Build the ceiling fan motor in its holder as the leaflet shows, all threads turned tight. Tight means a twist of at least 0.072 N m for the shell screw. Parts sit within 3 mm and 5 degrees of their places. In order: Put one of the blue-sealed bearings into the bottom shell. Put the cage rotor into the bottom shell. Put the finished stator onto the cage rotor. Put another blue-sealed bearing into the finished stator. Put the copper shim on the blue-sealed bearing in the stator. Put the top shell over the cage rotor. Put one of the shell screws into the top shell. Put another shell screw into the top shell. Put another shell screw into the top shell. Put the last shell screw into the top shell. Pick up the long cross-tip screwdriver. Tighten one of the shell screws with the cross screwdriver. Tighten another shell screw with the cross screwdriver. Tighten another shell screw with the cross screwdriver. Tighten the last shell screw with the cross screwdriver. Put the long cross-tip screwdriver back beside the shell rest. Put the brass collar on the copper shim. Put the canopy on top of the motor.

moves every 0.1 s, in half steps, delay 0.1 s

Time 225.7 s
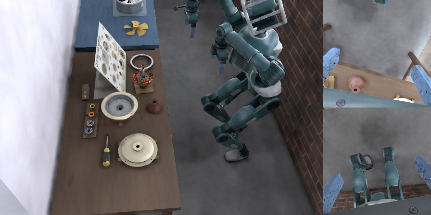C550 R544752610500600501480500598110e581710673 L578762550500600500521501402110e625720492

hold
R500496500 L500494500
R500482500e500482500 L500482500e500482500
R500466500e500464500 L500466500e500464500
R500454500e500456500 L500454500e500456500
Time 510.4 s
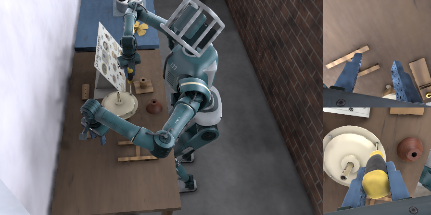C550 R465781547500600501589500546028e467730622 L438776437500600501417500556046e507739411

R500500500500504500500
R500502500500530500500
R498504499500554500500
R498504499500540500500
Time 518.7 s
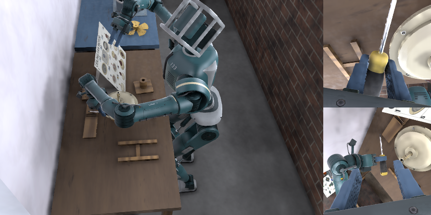C550 R443746565461571442541570558049e494739658 L435806497530595487541499591026e469745447

L500554434512558514500
L499546443510550510500
L499534457509536509500
L500524468507528507500
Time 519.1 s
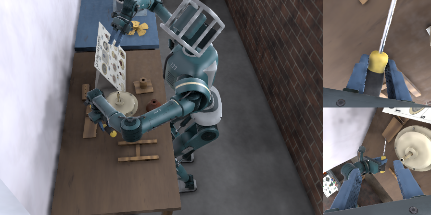C550 R443746565461571442541570558049e494739658 L436816483515598486573499568026e477749434

L501522471507526505500
L501528464508532503500
L501538454511542505500
L502542452513544506500
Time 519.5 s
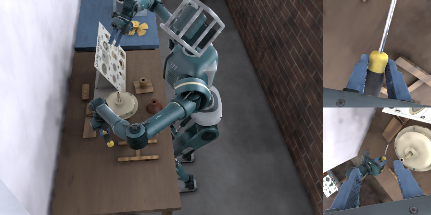C550 R443746565461571442541570558049e494739658 L436823475506599489589499546026e483752427

L503538458512538504500
L503534468509530501500
L501532474506522502500
L501532481506516502500
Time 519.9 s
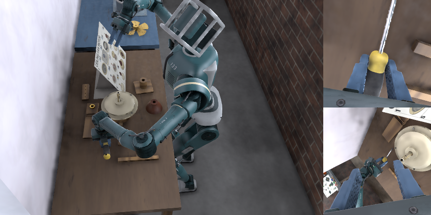C550 R443746565461571442541570558049e494739658 L436832465501600497598499518026e491756420

L501532488504512501500
L500524493502508501500
hold
L500500500500500500500
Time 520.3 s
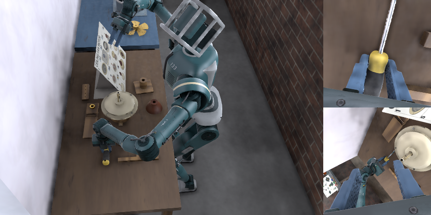C550 R443746565461571442541570558049e494739658 L437839462500600500600500508026e493758418

hold
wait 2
L500500500
L500504500
L500508500
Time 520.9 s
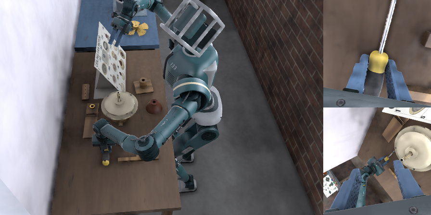C550 R443746565461571442541570558049e494739658 L437839462500600500600500508026e493758418

L500510500
L500510500
L501510498
L503510500
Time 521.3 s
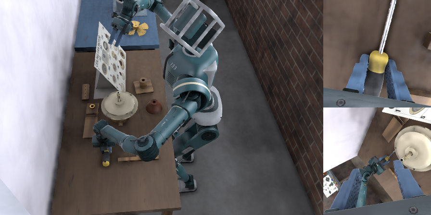C550 R443746565461571442541570558049e494739658 L437841462500600500600500508026e492759419

L500500500
hold
hold
hold
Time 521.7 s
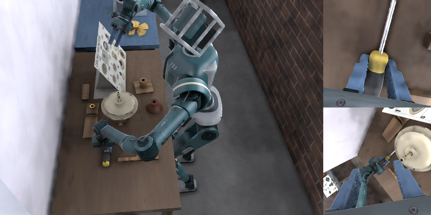C550 R443746565461571442541570558049e494739658 L437841462500600500600500508026e492759419

hold
hold
L500500500500500500517
hold
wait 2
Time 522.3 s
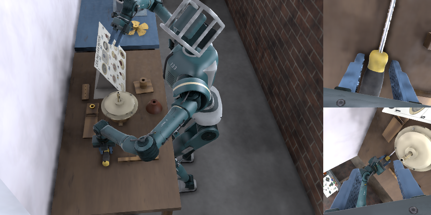C550 R443746565461571442541570558049e494739658 L437841462500600500600500508043e492759419

hold
hold
R503502512 L500486500
R506502529 L499470502
R513504554 L490452510
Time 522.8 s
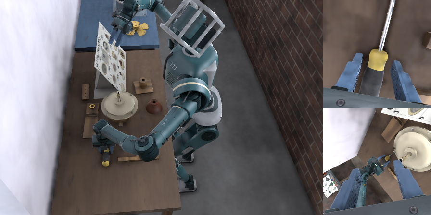C550 R444746566461571442541570558049e494739659 L437839462500600500600500508043e493759419

R518508574 L479444522503502500500
R520510586 L461456544504504501500
R520508583 L445476564506504499500
R513506561 L439490579507504500500
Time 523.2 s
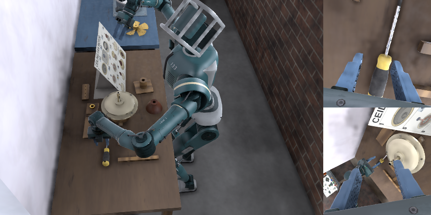C550 R448747583461571442541570558049e507744666 L430829469500600502600500506043e489756421

R509504536 L440494585507506500500
R506502516 L443496590507506500500
R501502506 L450496594509506501500
L458496597509506501500
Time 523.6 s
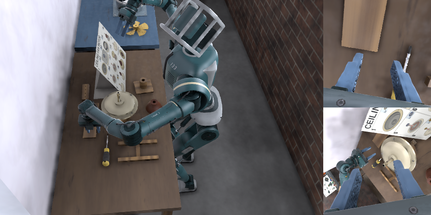C550 R450748590461571442541570558049e516746669 L417828489501600508600499502043e476758436

L462494598507504500500
L468494603507504500500
L475494605509506501500
L483494606509506501500
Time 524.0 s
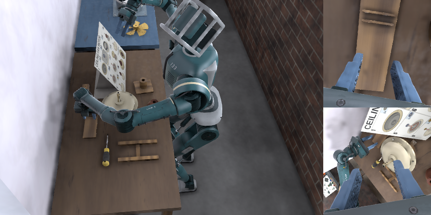C550 R449748590461571442541570558049e516746669 L409827511501599513600499498043e467760454

L489496605507506500500
L495500600507504500500
L499506590507504500500
L502512563
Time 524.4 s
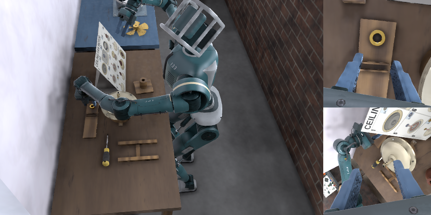C550 R449748590461571442541570558049e516746669 L406826534502598519600499494043e463762473

L503516534503502500500
L501512513
L499506504502500501500
hold
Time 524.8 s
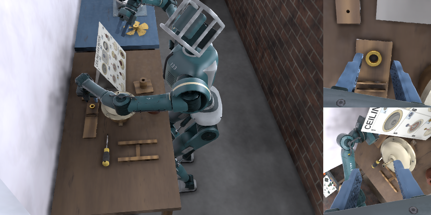C550 R449748590461571442541570558049e516746669 L407829540502598521600499492043e463764481

hold
L498514496
L496528495
L495536497
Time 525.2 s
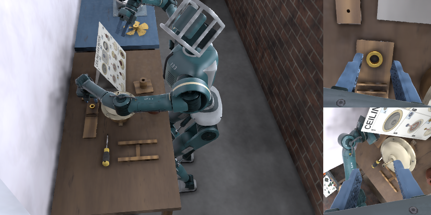C550 R449748590461571442541570558049e516746669 L406830540502598521600500493043e463765481

L497538498
L498534499
L500526500
L500514500
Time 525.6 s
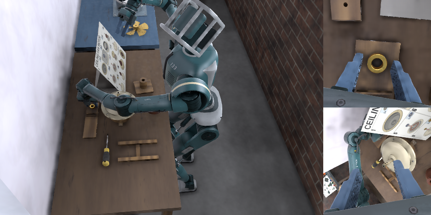C550 R449748590461571442541570558049e516746669 L406839540502598521600500492043e464769483

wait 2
L500500500
L500500500500500500460
L500500500500500500460
L500500500500500500461
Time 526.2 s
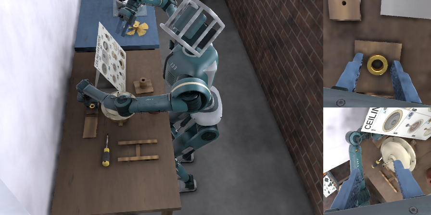C550 R449748590461571442541570558049e516746669 L406840540502598521600500492039e464770484

hold
hold
hold
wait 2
L501486498
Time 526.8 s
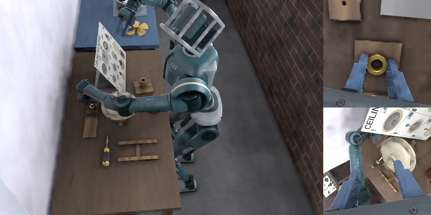C550 R449748590461571442541570558049e516746669 L406840540502598521600500492029e464770484

L503468495
L508442486
L516422474500500500500
L524412463e495444428
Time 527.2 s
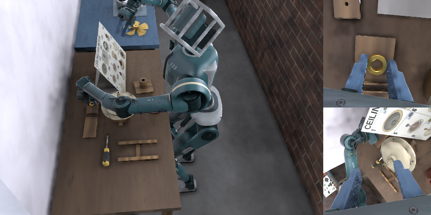C550 R449748590461571442541570558049e516746669 L407830538501598521600500493029e463766479

Re502496501 L533412454e501446422
L544416453e512450418
L554422452e517454421
L564430455498500499500e523466423
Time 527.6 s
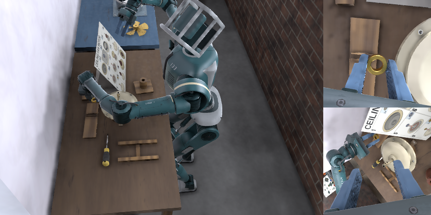C550 R449748590461571442541570558049e516746669 L415812528501598521600501493029e464754462

L573432463e527468428
Re498500499 L581438476e525464444
R500500500 L583440488498502499500e523464457
L586452500e519478467
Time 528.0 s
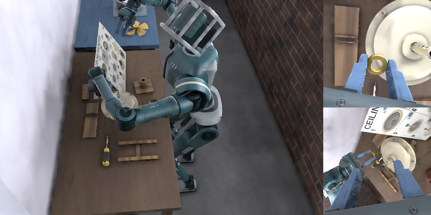C550 R449748590461571442541570558049e517745669 L432797522501598521600501493029e469746446

L582464509e513482478
L562484512
L539498511
L520502507
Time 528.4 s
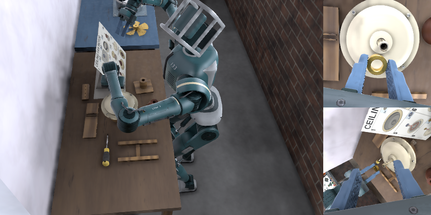C550 R449748590461571442541570558049e516746669 L446791523501598520600501492029e473742441

hold
hold
hold
L499500502
L500502507502500501500
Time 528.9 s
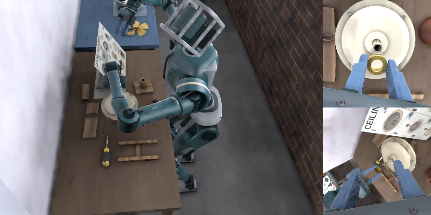C550 R449748590461571442541570558049e516745669 L449791524502598521600500492029e473742441

L500504510
L500506510
L499506509
L499504509
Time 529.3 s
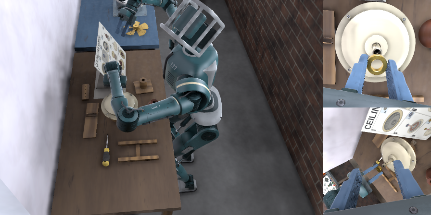C550 R449748590461571442541570558049e516745669 L448792526501598521600500492029e472742443

L500504510
L500504510502500501500
L499504509
L499506509
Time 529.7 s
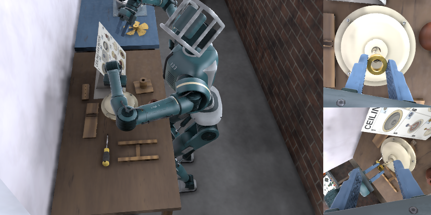C550 R449748590461571442541570558049e516745669 L448793528501598521600501492029e471743444

L500508507
L500510503
L502510501501500498500
L500510500
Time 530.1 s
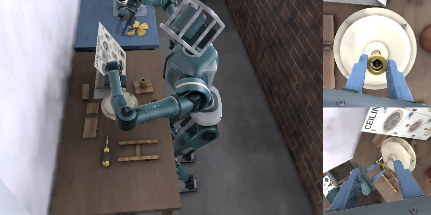C550 R449748590461571442541570558049e516745669 L448795529501598522600501492029e470744445

L500510500
L500512500
L500512500
L500510500
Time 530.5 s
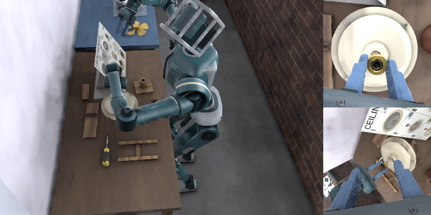C550 R449748590461571442541570558049e516745669 L448798529502597522600500492029e470745445

L499510502
L499512502
L500512500
L500512500
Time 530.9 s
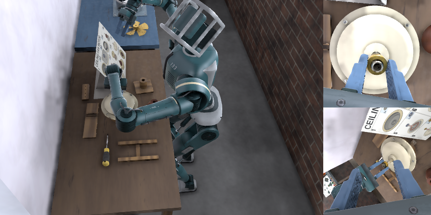C550 R449748590461571442541570558049e516745669 L448800530502598522600500492029e470746445

L500510500
L499510502
L499512502
L499512502
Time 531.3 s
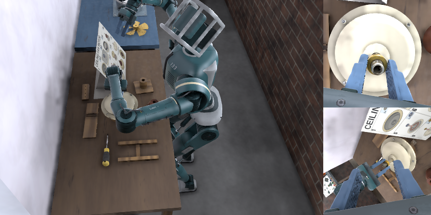C550 R449748590461571442541570558049e516745669 L448802529502598522600500492029e470748445

L500510500
L500510500
L500512500
L499512502
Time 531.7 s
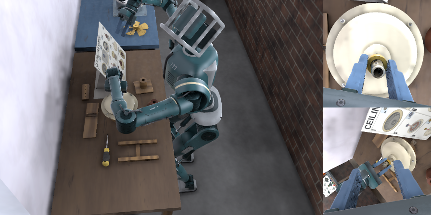C550 R449748590461571442541570558049e516745669 L448805529502598522600500492029e470749445

L499512502
L500512500
L500510500
L499510502
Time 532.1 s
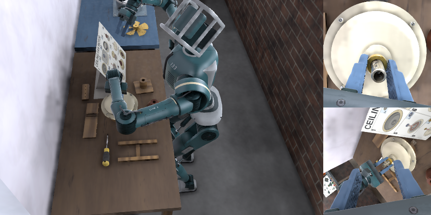C550 R449748590461571442541570558049e516745669 L448808529502598522600500492029e470750445

L499512502
L499512502
L499512502
L499512502
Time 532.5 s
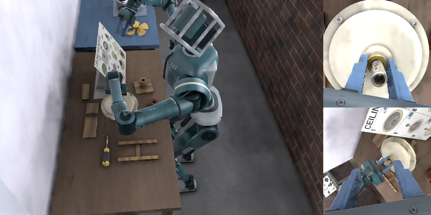C550 R449748590461571442541570558049e516745669 L448810529502598522600500492029e470752445

L500510500
L500508500
L500498500
L499498502
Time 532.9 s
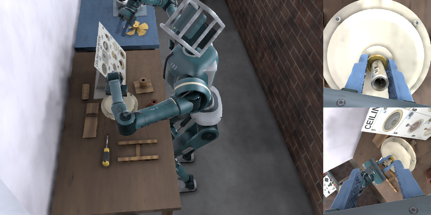C550 R449748590461571442541570558049e516745669 L448812529502598522600500492029e470753445

hold
hold
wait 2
L500500500502500501515
hold
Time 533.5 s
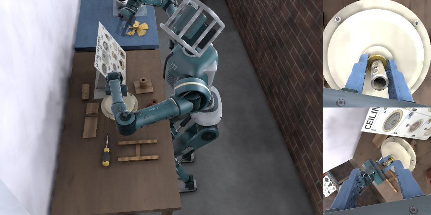C550 R449748590461571442541570558049e516745669 L448812530502598522600500492029e470752445

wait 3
L500500500
hold
hold
L500486500
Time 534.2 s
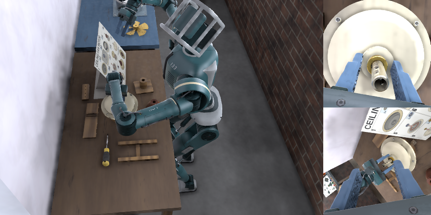C550 R449748590461571442541570558049e516745669 L448812530501597523600501492044e470753445

L500466500
L500438500
L504418501
L518420503497508500500
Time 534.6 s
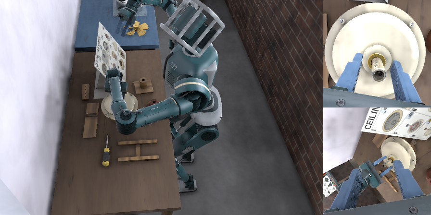C550 R449748590461571442541570558049e516745669 L448804530501597523600501492044e470749445

L534438507497514500518
L553468516500520500500
L566494518500526500500
L577522520498532499500
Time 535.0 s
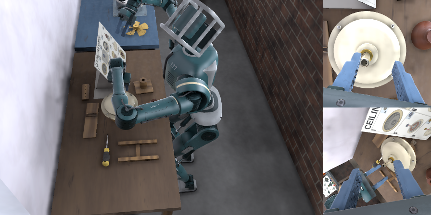C550 R449748590461571442541570558049e516745669 L455791532503598522599501483053e470743446

L583542522498534499500
L585552522498534499500e487520525
L585556522500534500500e486522530
L584560523501534498500e485528541
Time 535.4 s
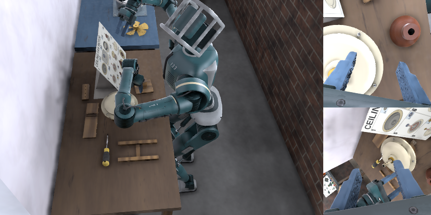C550 R449748590461571442541570558049e516745669 L471797536508598519592500462062e468746450

L583562522501534498500
L577560520500530500500
L567558516500526500500
L545546513500518500500
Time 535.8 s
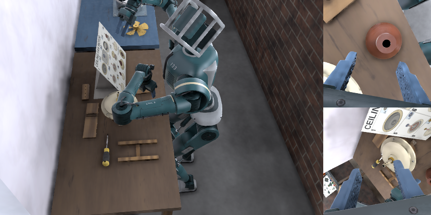C550 R449748590461571442541570558049e516746669 L491812542513598516578500437062e464753460

L523532506500508500500
L509518501
hold
hold
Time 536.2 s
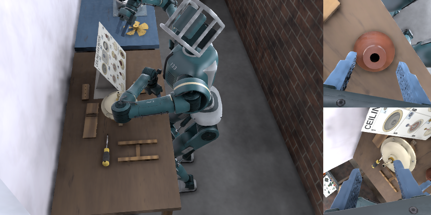C550 R449748590461571442541570558049e516746669 L498820543514598515572500431062e463758465

hold
L500500500500502500500
L500502500
L497514500
L496528502
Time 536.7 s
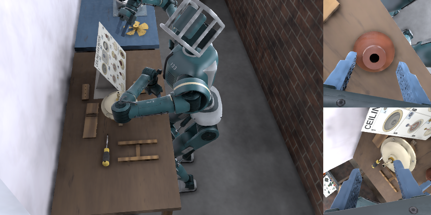C550 R449748590461571442541570558049e516746669 L498820543514598515572500430062e463758465

L496536502
L499536502
L500532500
L500528500
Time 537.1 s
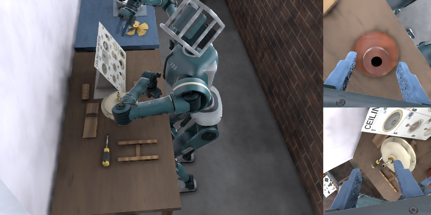C550 R449748590461571442541570558049e516746669 L497827544514598515571500430062e464762465

L500516500
hold
hold
L500498500500500500460
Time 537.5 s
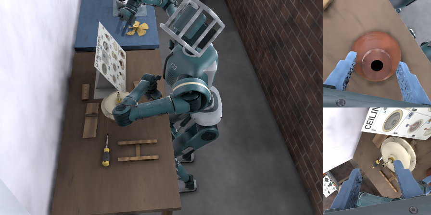C550 R449748590461571442541570558049e516746669 L497831543514598515571500430062e464764465

L500498500500500500460
L500500500500500500460
L500500500500500500460
L500500500500500500460
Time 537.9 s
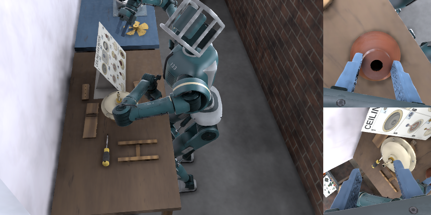C550 R449748590461571442541570558049e516746669 L498831543514598515571500430044e464764465

L500500500500500500490
L500500500500500500490
L500500500500500500490
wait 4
L498486499
L497470498
L491444496
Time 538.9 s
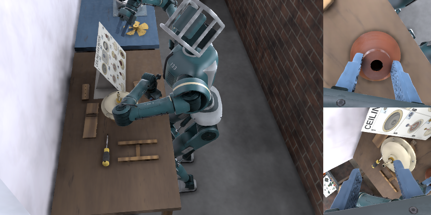C550 R449748590461571442541570558049e516746669 L497829543514598515571500430043e464763465

L482420494
L474408491
L467406491498502499500
L455410487
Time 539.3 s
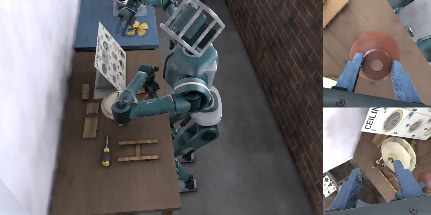C550 R449748590461571442541570558049e516746669 L494814542514598515572500430043e464754462

L444414485e510448468
L437420482
L431426480
L425432478
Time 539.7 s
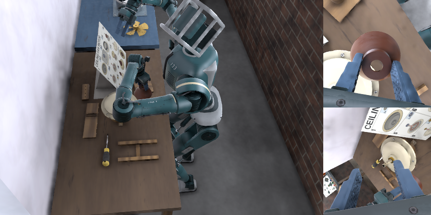C550 R449748590461571442541570558049e516746669 L480792538515598515571500430043e466743456

L420438478
L413454477
L409476477
L416504477
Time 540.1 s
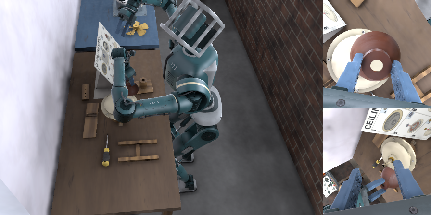C550 R449748590461571442541570558049e516746669 L464780534516598515571499430043e468739452

L431528480
L457554489
L481572496
L496562499
